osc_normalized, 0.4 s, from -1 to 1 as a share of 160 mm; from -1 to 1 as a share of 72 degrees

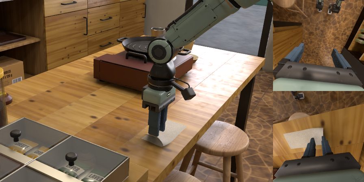R 222 -479 789, 0 0 -100, 100 -1 0, 24. L 358 -62 961, 0 0 -100, 0 100 0, 94. Camera 979 -118 1250, -80 -46 -39, -51 86 5

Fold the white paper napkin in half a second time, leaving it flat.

[0.004, 0.010, -0.118, 0.001, 0.000, -0.007, 0.49, 0.000, 0.000, 0.000, 0.000, 0.000, 0.000, -1.00]
